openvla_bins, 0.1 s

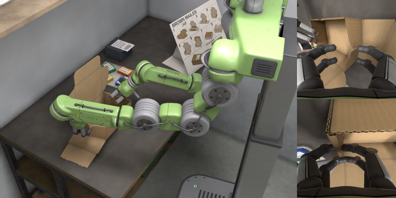R -165 1 1722, -62 48 62, -41 48 -78, 5, tips 19 -25 132, 18 -4 127, -18 5 132, -18 -4 132. L -250 101 1551, 25 27 93, -37 91 -17, 45, tips 18 30 130, 18 -31 131, -18 -31 131, -18 31 131. Base. Camera 1202, 0 -75 -66

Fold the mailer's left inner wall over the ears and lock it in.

128 128 128 128 128 128 0 128 128 128 128 128 128 128 128 128 128 128 128 133 121 133 127 128 131 91 128 128 128 128 128 128 128 128 128 128 128 128 128 128 128
